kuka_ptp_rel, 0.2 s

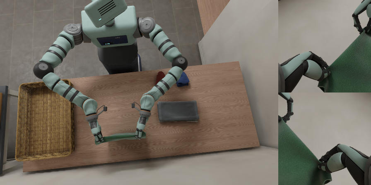R joints 115 52 -106 89 19 -51 130, 728 -99 324, 76 14 -64, 63 12 77, 0, tips 14 31 105, 19 44 106, 4 43 106. L joints 90 55 -70 88 20 -40 94, 728 105 324, 73 -23 -64, -61 20 -77, 1, tips 15 -35 103, 18 -49 105, 3 -48 104. Torso joints 212. Base. Camera 659 128 1186, -20 1 -98, 10 99 -1

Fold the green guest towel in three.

R: PTP_REL {A1 -0.45, A2 1.22, A3 0.17, A4 3.66, A5 1.25, A6 -2.43, A7 0.02}
R: GRIP(0.0)
L: PTP_REL {A1 -1.15, A2 1.22, A3 0.13, A4 3.76, A5 1.46, A6 -3.06, A7 0.64}
L: GRIP(0.0)
